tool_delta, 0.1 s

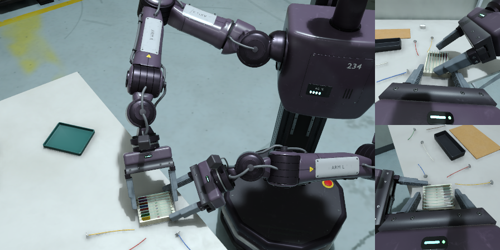R -68 787 523, 17 71 -68, -97 0 -24, 87. L -28 803 527, -89 40 -22, -24 0 97, 69. Camera 826, 1 71 70, 100 -1 0

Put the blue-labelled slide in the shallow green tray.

R500500500500500500497 L500500500500500500497
